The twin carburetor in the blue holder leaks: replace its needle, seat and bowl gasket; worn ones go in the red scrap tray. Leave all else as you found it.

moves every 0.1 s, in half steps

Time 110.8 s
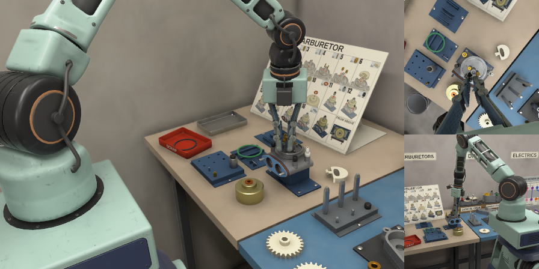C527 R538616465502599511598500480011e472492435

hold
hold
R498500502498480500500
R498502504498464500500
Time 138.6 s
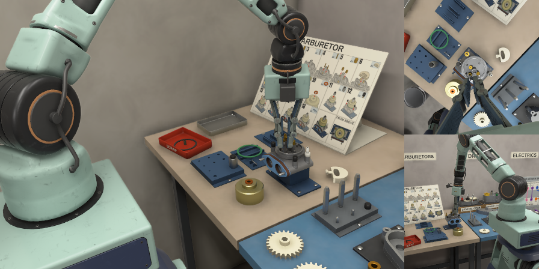C527 R538613465501599511599500489009e473490433

R500476500
hold
R500498498
hold
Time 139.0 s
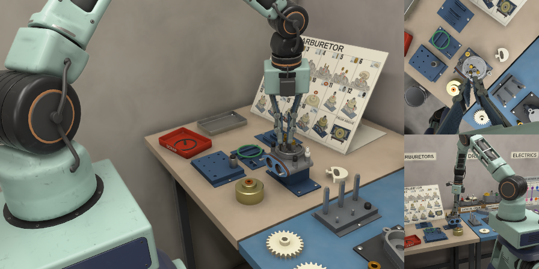C527 R538611465501599510599500489009e472489432

R500500500
R500496502500486498500
R500490502498458496500
R500490500497430492505
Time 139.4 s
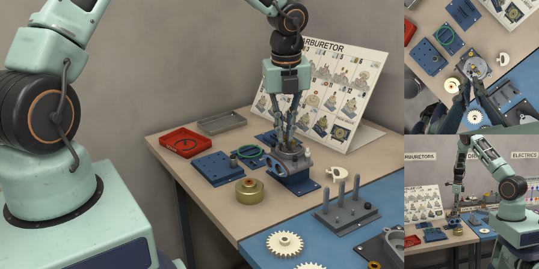C527 R538610465501600509599498511009e472488431

R500496500499412490500
R500498502501402490500e522488467
R500500500501398492500
R502500500505398491500
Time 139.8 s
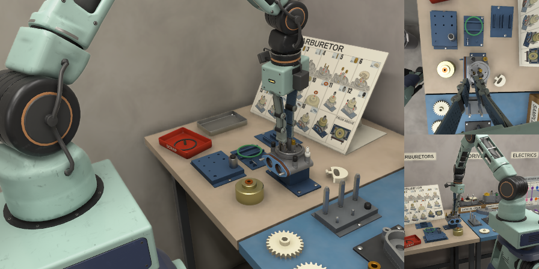C527 R538609465502599510566491575014e476486425

R500500500507400491500
R502500500509400493500
R502500502509400495500
R504500500509400495500
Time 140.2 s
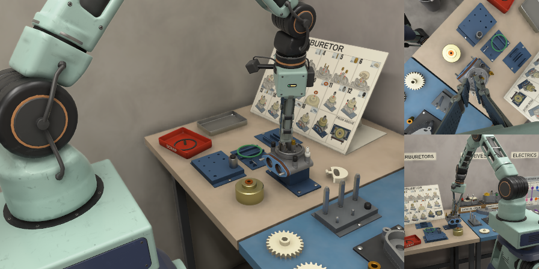C527 R538609465497599516497484599014e483485417

R502502500512400497500
R502502500510424499500
R502500500506464501500
hold
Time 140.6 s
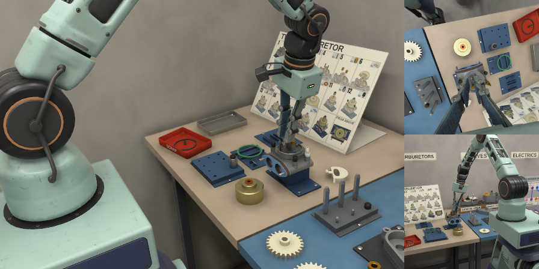C527 R539610465490598519454479586014e490487411

R498500502500500500500
hold
hold
R502518500
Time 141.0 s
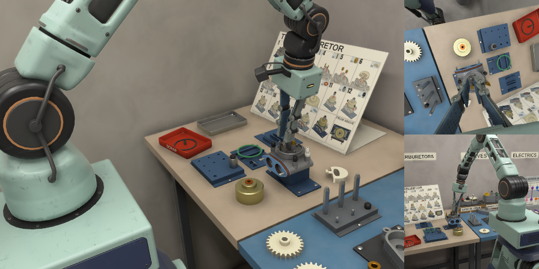C527 R539610465490598519454479587014e490487411

R502536500
R500532500
R500516500
R500508498
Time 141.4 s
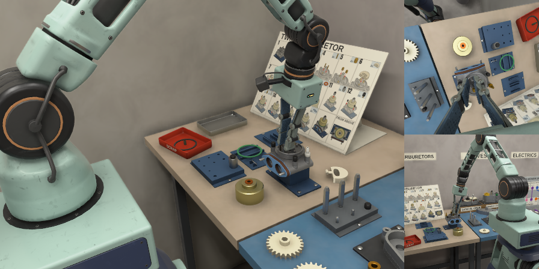C527 R539615465490598519455479587014e493490412

R502512498
R502516498
R500520496
R498524496
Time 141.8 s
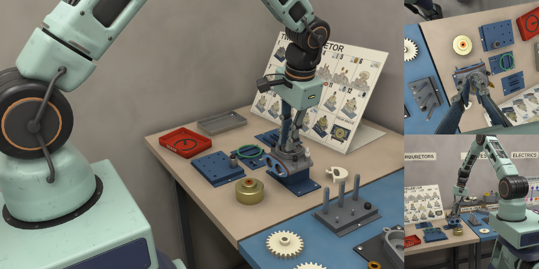C527 R540616465491598520454478586014e493490412

R496526496
R498528496
R497530494
hold
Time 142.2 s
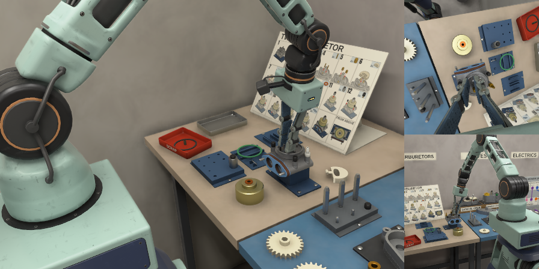C527 R540616465491597521454478586014e494491412

hold
R497532494
R497536492
hold
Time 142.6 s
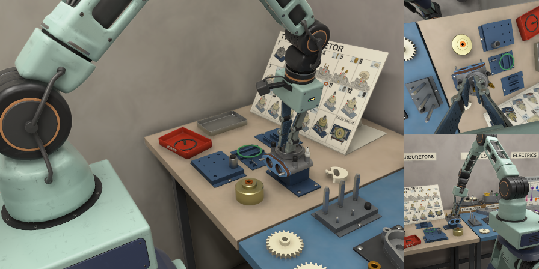C527 R540616465491597521454477586015e494491411

hold
R495524493
R495510493
R497492494
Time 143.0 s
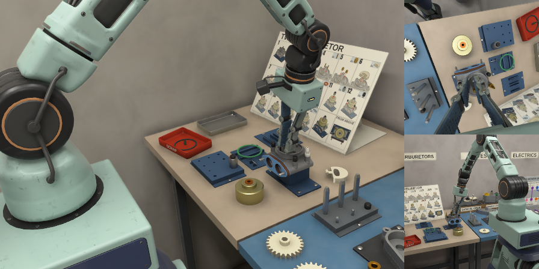C527 R539616465490597520455478586014e494490411

R502472496494502501540
R518452500494512497540e482482502
R537446506491522495540
R564472515490528497540
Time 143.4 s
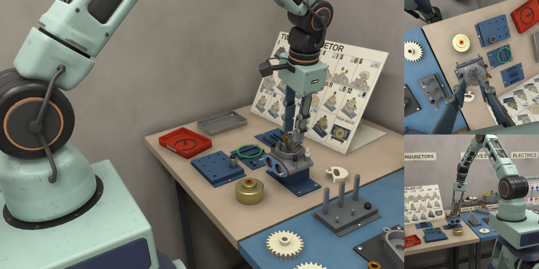C527 R545607465494598516464483592040e490488412

R585504520490530497537
R591528520490530497500
R587540518490530497500
R574558516490530497500
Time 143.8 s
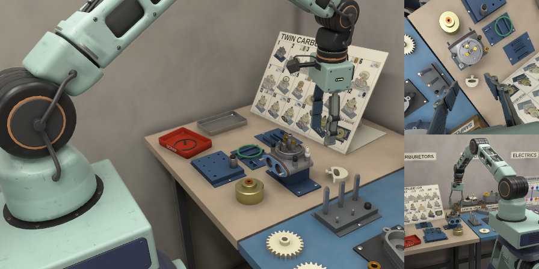C527 R564613470498600509486491599070e497502421

R560574513490530497500
R544584511490530497500
R529588509492528497500
R517574504494524499500
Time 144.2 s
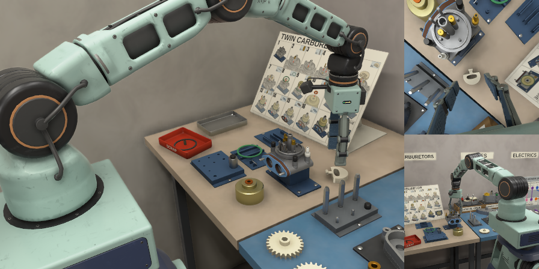C527 R572631472500600501507499600070e503524429

R506554501496516498500
R502528500498508498500
hold
hold
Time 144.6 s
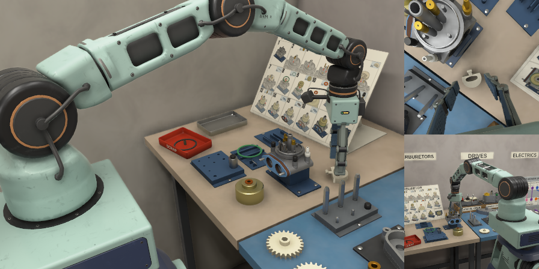C527 R572636472500600500513500599070e504531430

hold
R500516500
R500530500
R500538500
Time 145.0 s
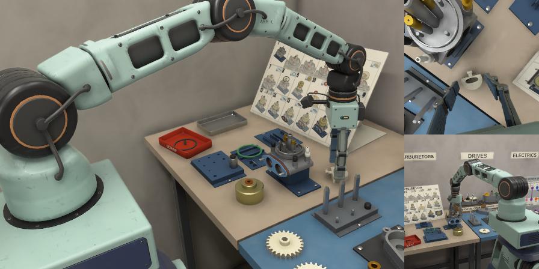C527 R572640472500600500513500599070e504533431

R502534500
R502520500
R500506500
hold
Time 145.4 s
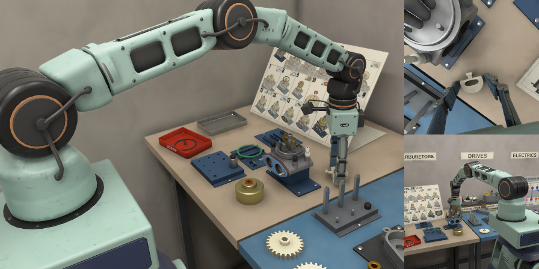C527 R573643472500600500513500599070e505536431

R498500500500500500482
hold
R500500500
hold
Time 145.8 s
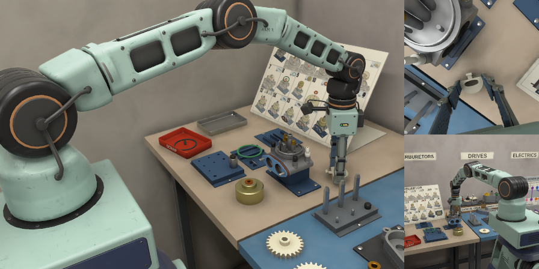C527 R573643472500600500513500599056e505536431

hold
hold
R500500500500500500494
hold
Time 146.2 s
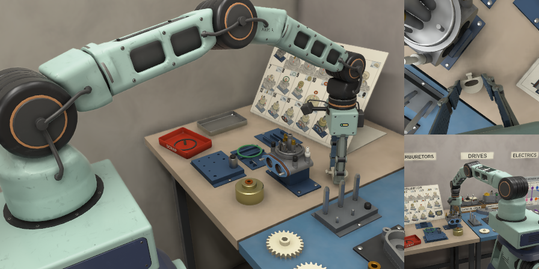C527 R573643472500600500513500599056e505536431

hold
R500490500
R500476500500498500500
R498444500500488500500
R494416501500474500500
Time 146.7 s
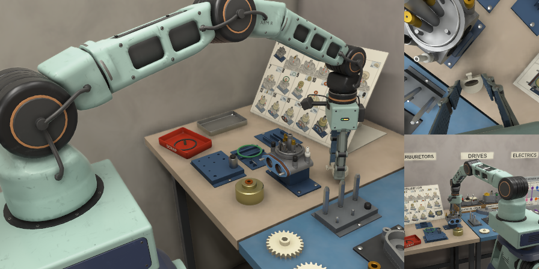C527 R572638472500600500509500600056e504531430

R484398500500466500500
R472394501500462502500
R452400502498462502500
R434414502498462502500
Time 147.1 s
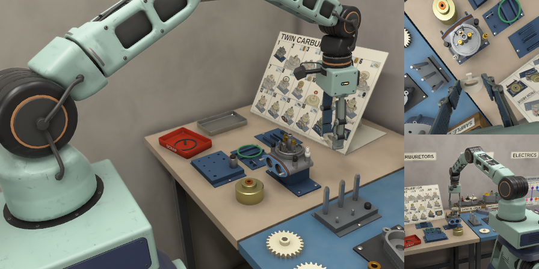C527 R566615472501600500482500598056e498511428

R414436502498462502500
R405460501498464502500e450420482
R418486501500472502500
R442500503500482502500
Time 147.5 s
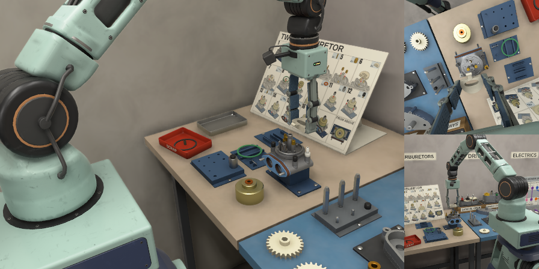C527 R548606472501600500457500590056e487494425

R472506501498490502500
hold
hold
R500500500
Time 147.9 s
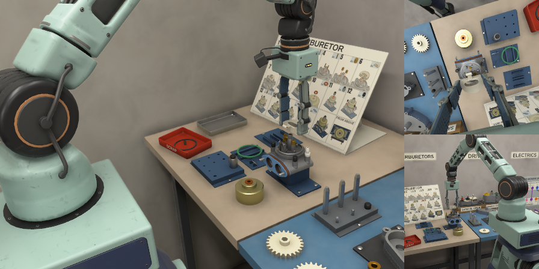C527 R544606472500600500453500588056e486493425

hold
R494504497
R487512495500502500500
R489522495
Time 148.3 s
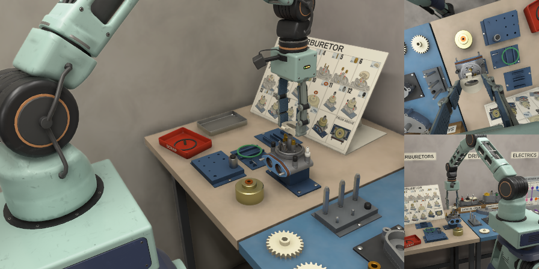C527 R543608472500600500454500589056e485492424

R496532498
R500536500
R500534500
R500528500
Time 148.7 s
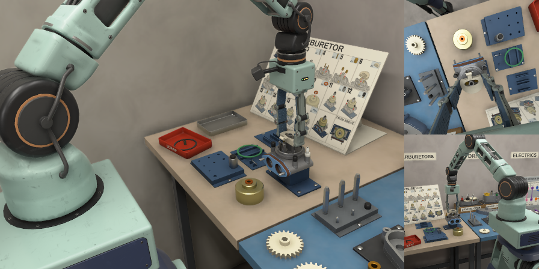C527 R542615471500600500454500589056e487495426

R500520500
R500512500
hold
hold
hold
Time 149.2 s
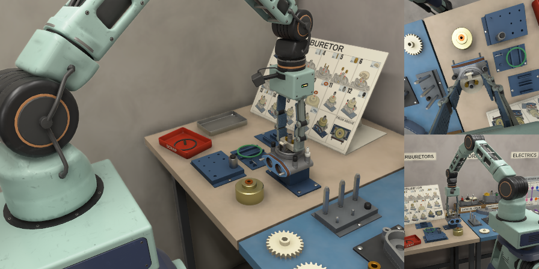C527 R542618471500600500454500589056e487496427

R500500500500500500510
hold
hold
hold
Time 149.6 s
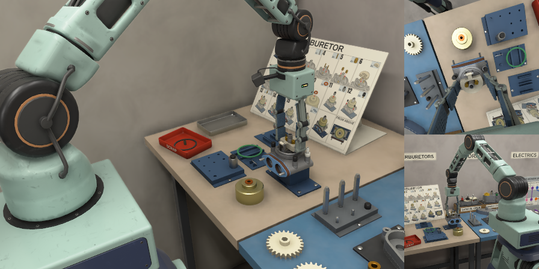C527 R542618471500600500454500589066e487496427

hold
hold
R500480500
R500458500500504500460
R494434505500530498460
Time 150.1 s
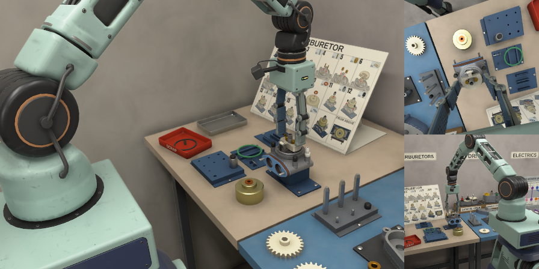C527 R542611471500600500458500591059e486494426

R483426514500556498460
R462450535500570500460
R443490551500574500468
R438532555498576500500
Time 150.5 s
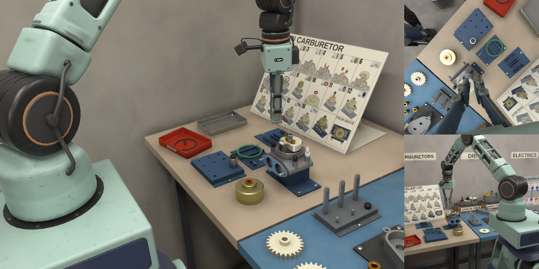C527 R533604480500600501509499600007e476489429

R445560549498574500500
R462578535500574500500
R474588523500574498500
R482594514500576498500
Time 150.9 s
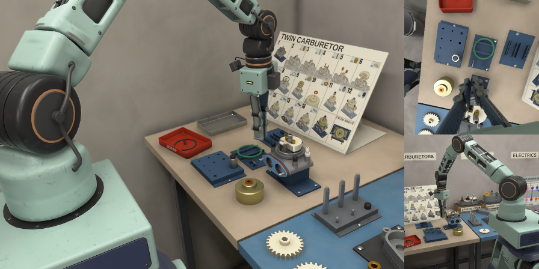C527 R525622487500600499561500579007e471498441

R489594509500572500500e502556538
R494580505500562500500e507550527
R498560502502548498500
R498532502502526498500
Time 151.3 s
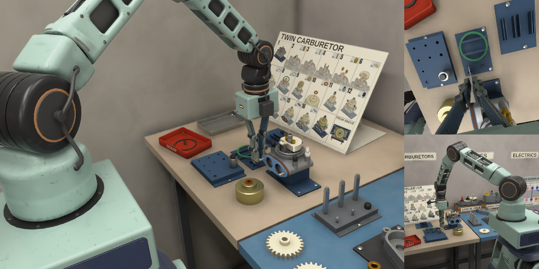C527 R523637488500600500588500547007e471509448

hold
hold
R500500498500500500500
hold
R500508500
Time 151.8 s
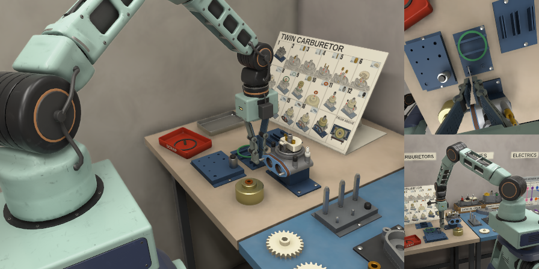C527 R524638488500600500589500546007e471510448

R500516500
R500522500
R500520500
hold
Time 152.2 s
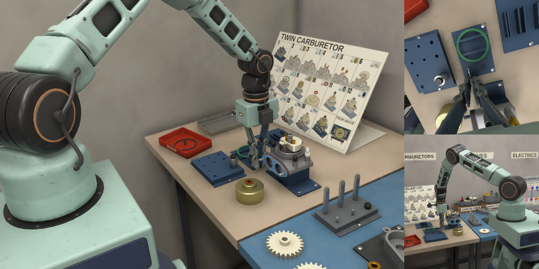C527 R523642488500600500589500546007e472512449

hold
R500500500500500500493
hold
hold
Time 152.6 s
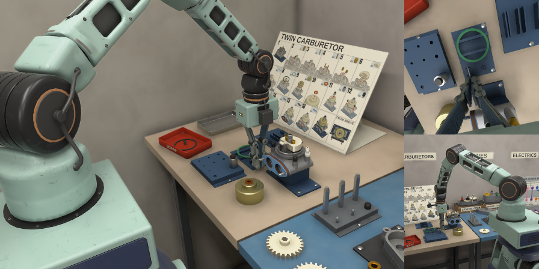C527 R523642488500600500589500546002e472513449

hold
hold
hold
hold
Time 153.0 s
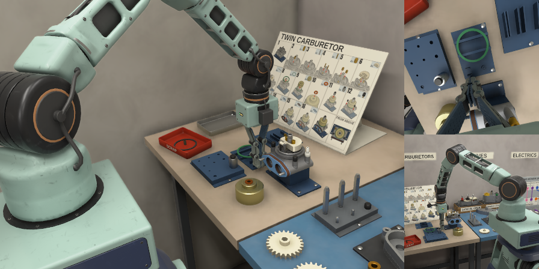C527 R523642488500600500589500546000e472513449

hold
hold
hold
hold
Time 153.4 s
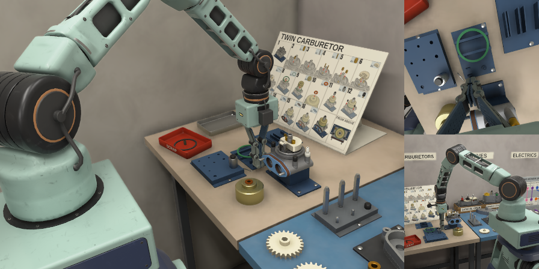C527 R523642488500600500589500546000e472513449

hold
hold
hold
R493500491500484500500
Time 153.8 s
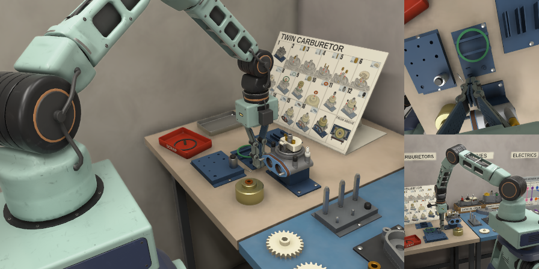C527 R523642488500600500588500548000e472513449

R491500489500480500500
hold
R498500498
hold
hold
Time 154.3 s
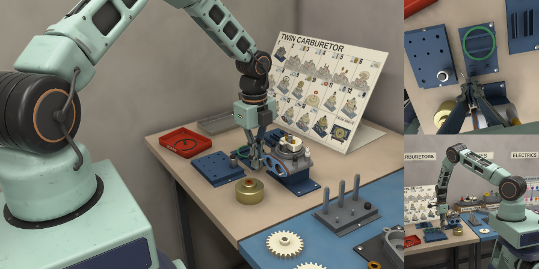C527 R522642486500600500584500554000e472511449

R496502496500490500500
R487504493500474500500
R483504490500464500500
R483504488500462502500
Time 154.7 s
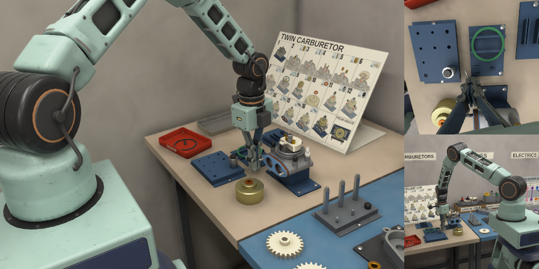C527 R520643485501600499574500567000e473509448

R487502491502472502500
hold
R498500498500498500500
hold
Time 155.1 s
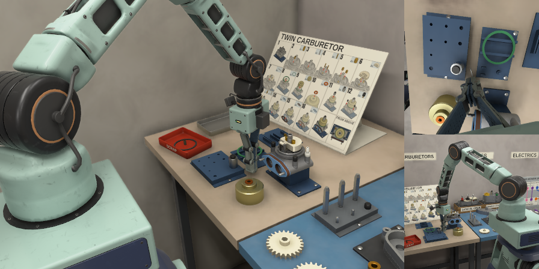C527 R518643484500600500565500576000e474508446

hold
R500504500
R500510500
R500512500
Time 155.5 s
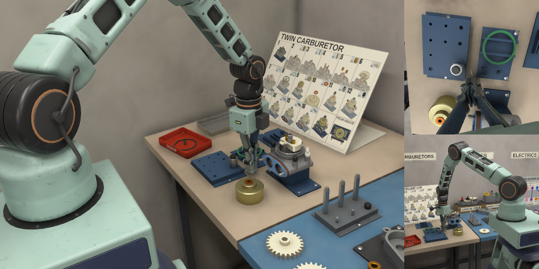C527 R518644484500600500565500576000e474508447

hold
R500502498
R504502496
R505502493
